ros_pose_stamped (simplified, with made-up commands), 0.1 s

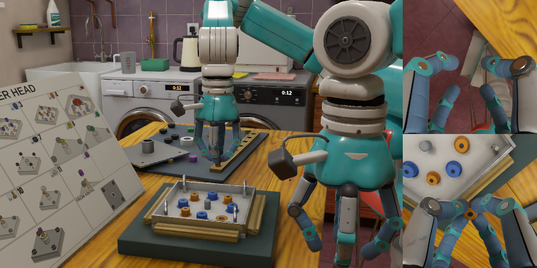R 411 -108 113, 0 -1 -100, -43 -90 0, 9, tips 0 -11 122, 12 0 121, 0 12 122, -11 0 121. L 379 302 146, 1 0 -100, 88 -47 1, 38, tips 0 25 123, 25 0 123, 0 -26 123, -25 0 123. Base. Camera 606 666 383, -20 -94 -27, -98 21 -1
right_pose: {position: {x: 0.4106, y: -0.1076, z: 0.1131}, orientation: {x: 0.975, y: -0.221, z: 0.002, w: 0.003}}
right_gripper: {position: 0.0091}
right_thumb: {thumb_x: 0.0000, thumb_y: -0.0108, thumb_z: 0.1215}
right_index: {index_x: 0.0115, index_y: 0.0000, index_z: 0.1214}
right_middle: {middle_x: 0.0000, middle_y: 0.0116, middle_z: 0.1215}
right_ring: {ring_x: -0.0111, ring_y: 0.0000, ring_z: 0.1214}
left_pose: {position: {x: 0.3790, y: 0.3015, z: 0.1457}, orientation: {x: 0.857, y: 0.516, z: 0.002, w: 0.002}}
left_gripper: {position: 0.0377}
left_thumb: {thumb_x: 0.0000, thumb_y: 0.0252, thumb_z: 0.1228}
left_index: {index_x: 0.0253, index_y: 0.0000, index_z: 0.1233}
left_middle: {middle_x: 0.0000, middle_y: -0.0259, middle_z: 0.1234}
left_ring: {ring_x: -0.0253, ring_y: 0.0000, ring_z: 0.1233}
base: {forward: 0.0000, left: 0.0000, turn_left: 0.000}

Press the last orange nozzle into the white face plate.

right_pose: {position: {x: 0.4208, y: -0.0543, z: 0.1137}, orientation: {x: 0.975, y: -0.221, z: 0.004, w: 0.000}}
right_gripper: {position: 0.0000}
right_thumb: {thumb_x: 0.0000, thumb_y: 0.0094, thumb_z: 0.1071}
right_index: {index_x: -0.0164, index_y: 0.0000, index_z: 0.0994}
right_middle: {middle_x: 0.0000, middle_y: -0.0174, middle_z: 0.1004}
right_ring: {ring_x: 0.0170, ring_y: 0.0000, ring_z: 0.1004}
left_pose: {position: {x: 0.3787, y: 0.3016, z: 0.1458}, orientation: {x: 0.857, y: 0.516, z: 0.002, w: 0.002}}
left_gripper: {position: 0.0380}
left_thumb: {thumb_x: 0.0000, thumb_y: 0.0253, thumb_z: 0.1228}
left_index: {index_x: 0.0262, index_y: 0.0000, index_z: 0.1231}
left_middle: {middle_x: 0.0000, middle_y: -0.0261, middle_z: 0.1231}
left_ring: {ring_x: -0.0262, ring_y: 0.0000, ring_z: 0.1231}
